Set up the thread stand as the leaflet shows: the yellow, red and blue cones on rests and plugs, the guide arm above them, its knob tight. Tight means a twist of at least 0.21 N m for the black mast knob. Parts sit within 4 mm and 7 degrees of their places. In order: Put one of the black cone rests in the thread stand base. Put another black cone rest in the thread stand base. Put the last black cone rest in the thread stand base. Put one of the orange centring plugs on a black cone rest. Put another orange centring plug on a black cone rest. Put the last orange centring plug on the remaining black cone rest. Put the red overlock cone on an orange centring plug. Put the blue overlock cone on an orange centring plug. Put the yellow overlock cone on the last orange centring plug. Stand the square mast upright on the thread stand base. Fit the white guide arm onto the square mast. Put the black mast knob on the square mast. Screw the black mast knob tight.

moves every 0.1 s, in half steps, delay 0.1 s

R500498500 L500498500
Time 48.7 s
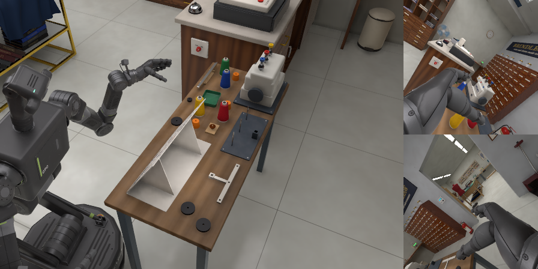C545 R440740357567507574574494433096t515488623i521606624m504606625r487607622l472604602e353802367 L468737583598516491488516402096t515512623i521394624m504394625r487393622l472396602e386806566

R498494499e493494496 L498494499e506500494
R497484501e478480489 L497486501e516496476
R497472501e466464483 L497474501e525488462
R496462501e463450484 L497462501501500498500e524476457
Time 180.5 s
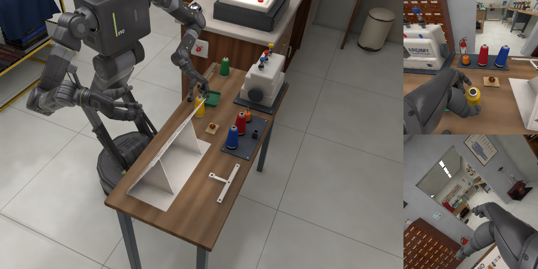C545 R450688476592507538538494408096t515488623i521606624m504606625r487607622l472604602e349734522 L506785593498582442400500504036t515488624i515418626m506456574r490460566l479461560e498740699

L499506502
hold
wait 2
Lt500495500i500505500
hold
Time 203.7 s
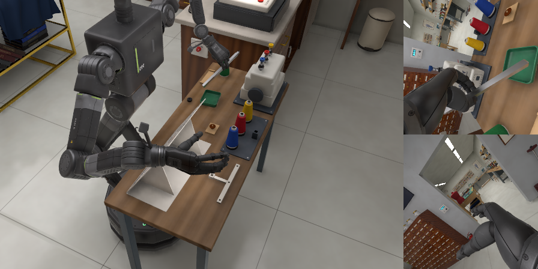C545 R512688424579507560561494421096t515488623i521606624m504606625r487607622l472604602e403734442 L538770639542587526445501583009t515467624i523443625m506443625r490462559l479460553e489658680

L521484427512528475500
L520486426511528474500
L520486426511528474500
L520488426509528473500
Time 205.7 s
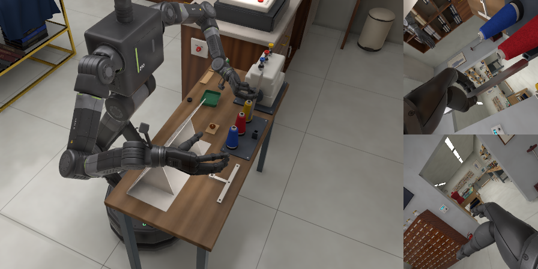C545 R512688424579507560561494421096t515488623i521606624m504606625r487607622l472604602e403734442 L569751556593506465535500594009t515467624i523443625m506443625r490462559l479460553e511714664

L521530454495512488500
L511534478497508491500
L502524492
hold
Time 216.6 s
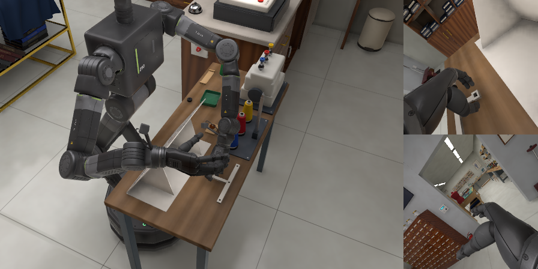C545 R513688423579507560561494421096t515488623i521606624m504606625r487607622l472604602e403734442 L520803490498600501543500590042t515482624i523425625m506425625r490460566l479461559e532704569

L499516502e493526502
hold
L499498502
hold
hold
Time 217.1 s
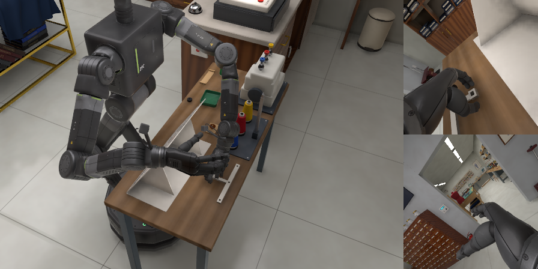C545 R513688423579507560561494421096t515488623i521606624m504606625r487607622l472604602e403733442 L520805490498600501543500590042t515482624i523425625m506425625r490460566l479461559e531707569

hold
Lt500497500i500503500m500502500
Lt500495500i500505500m500504500
Lt500495500i500505500m500504500
Lt500496500i500505500m500504500
Lt500496500i500505500m500504500
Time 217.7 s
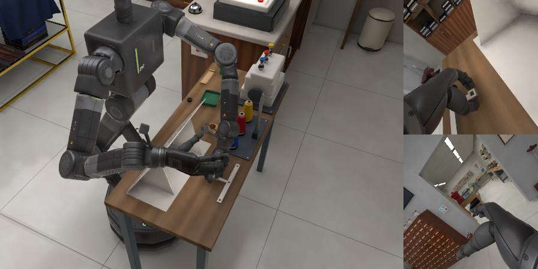C545 R513688423579507560561494421096t515488623i521606624m504606625r487607622l472604602e403734442 L520806490498600501543500590034t515478624i523429625m506428625r490460566l479461559e531707569

Li500505500m500504500
Lt500496500i500505500m500504500
Lt500496500i500505500m500504500
Lt500496500i500505500m500504500
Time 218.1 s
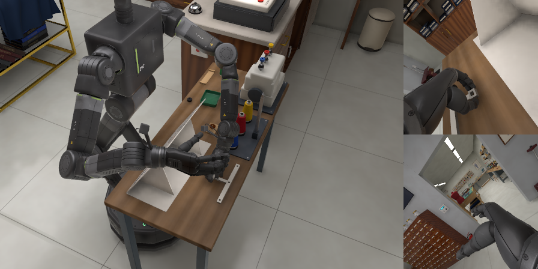C545 R513688423579507560561494421096t515488623i521606624m504606625r487607622l472604602e403734442 L520806490498600501543500590024t515473624i523436626m506434625r490460566l479461559e531707569

Lt500496500i500506500m500504500
Lt500501500i500500499m500504500
Li500500499m500505500
L499498502t500497499i500503499m500499500
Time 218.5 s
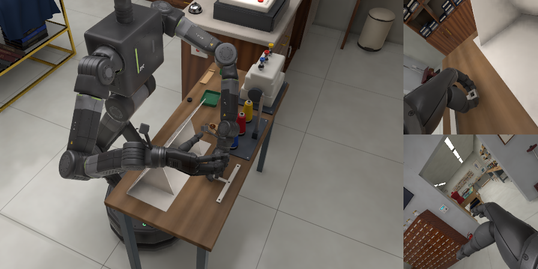C545 R513688423579507560561494421096t515488623i521606624m504606625r487607622l472604602e403734442 L520805490498600501543500590020t515473625i524439626m506437625r490460566l479461559e531707569

Lt501488498i499507499m500502499r500500499
Lt501481495i499510498m500505497r500500497l500500498
Lt502478493i498512496m499509496
Lr500500497l501500497
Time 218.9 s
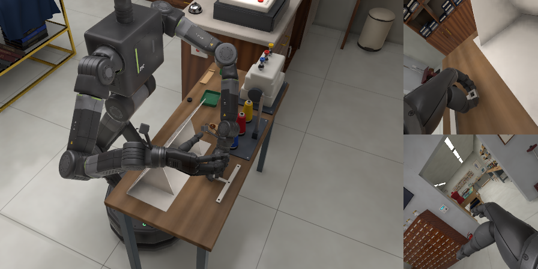C545 R513688423579507560561494421096t515488623i521606624m504606625r487607622l472604602e403734442 L520805490498600501543500590017t515471624i524440626m507438625r491460564l479461558e531707569

Lm499509496r500500497
Li498512496l501499497
Lr500500497
hold
Lr499500497l500500498
Li498510497r499502499
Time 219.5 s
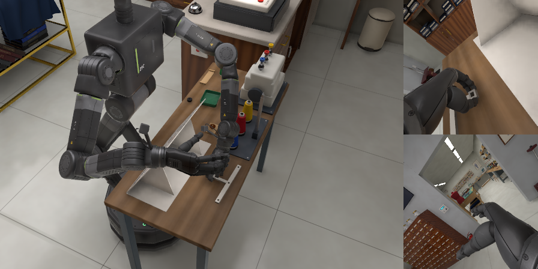C545 R513688423579507560561494421096t515488623i521606624m504606625r487607622l472604602e403734442 L520805490498600501543500590017t515471624i524440626m506438625r490460558l479460553e531707569

hold
hold
Li498511496
hold
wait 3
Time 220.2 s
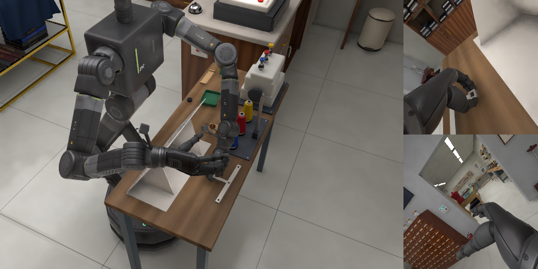C545 R513688423579507560561494421096t515488623i521606624m504606625r487607622l472604602e403734442 L520805490498600501543500590017t515471624i524440626m506438625r490462559l479461553e531707569

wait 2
L499470504500504500500
L500442506500510500500
L509428518497522501500
L512434529496532501500
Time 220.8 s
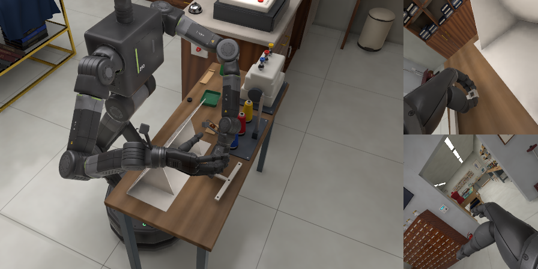C545 R513688423579507560561494421096t515488623i521606624m504606625r487607622l472604602e403733442 L520797491498600501549500587017t515471624i524440626m506438625r490462559l479461553e534701571

L517442539496538501500
L518448542496540501500
L520456542497540501500
L521460538497540501500
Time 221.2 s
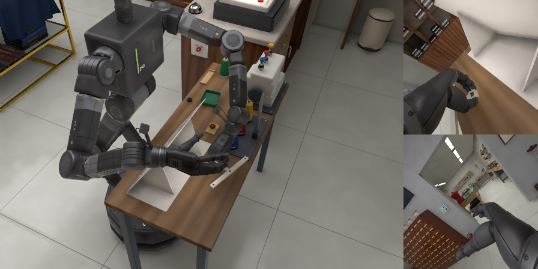C545 R513688423579507560561494421096t515488623i521606624m504606625r487607622l472604602e403734442 L523787498498600498568503573017t515471624i524440626m506438625r490462559l479461553e538698578

L519462538497540501500
L517464537496540501500
L520464536496540499500
L520466536496540499500
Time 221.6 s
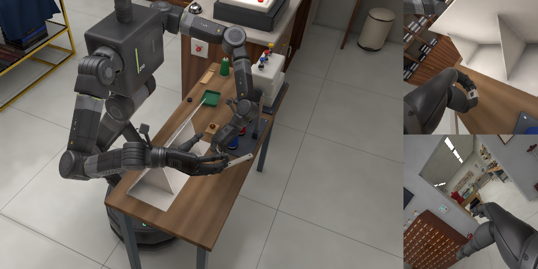C545 R513688423579507560561494421096t515488623i521606624m504606625r487607622l472604602e403734442 L527780505497600496586505551017t515471624i524440626m506438625r490462559l479461553e539697582

L519466533498540499500
L521468534498540499500
L520466530499538497500
L520466530497538497500
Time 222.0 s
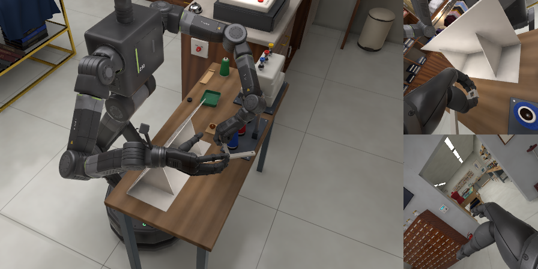C545 R513688423579507560561494421096t515488623i521606624m504606625r487607622l472604602e402734442 L532773512497600495598504521017t515471624i524440626m506438625r490462559l479461553e540693583

L519466527497540497500
L519468527499540497500
L519470527499540497500
L519468525499540497500
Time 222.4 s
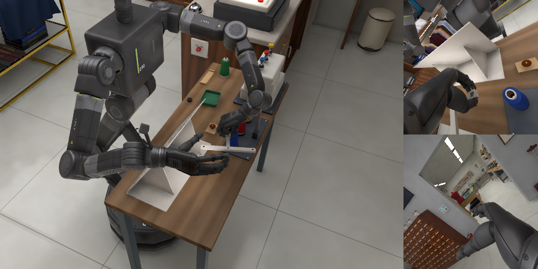C545 R513688423579507560561494421096t515488623i521606624m504606625r487607622l472604602e402734442 L536767517497600494600503493017t515471624i524440626m506438625r490462559l479461553e540690581

L519468525499540497500
L519468525499540497500
L519468525499538497500
L520468523499538496500
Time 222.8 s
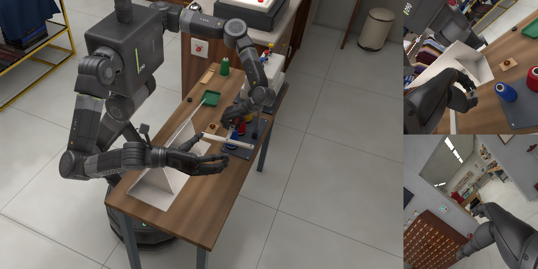C545 R513688423579507560561494421096t515488623i521606624m504606625r487607622l472604602e402734442 L540761521497600494595501469017t515471624i524440626m506438625r490462559l479461553e540687580

L520468523499540496500
L520468523499540497500
L520470523499540497500
L522468522499540496500
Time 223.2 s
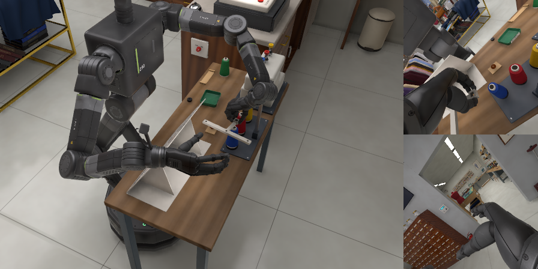C545 R513688423579507560561494421096t515488623i521606624m504606625r487607622l472604602e402734442 L544755525497600494583499444017t515471624i524440626m506438625r490462559l479461553e540683579

L522468522499540496500
L522468522499538496500
L522470524501538496500
L522468524501540496500
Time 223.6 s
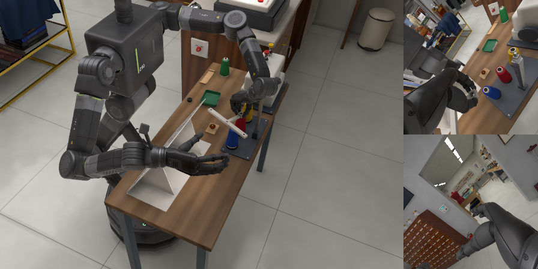C545 R513688423579507560561494421096t515488623i521606624m504606625r487607622l472604602e402734442 L550748530499600494561496421017t515471624i524440626m506438625r490462559l479461553e539676579

L522468522501540496500
L522468522499540496500
L524468523501540496500
L524468524501538496500e497464510
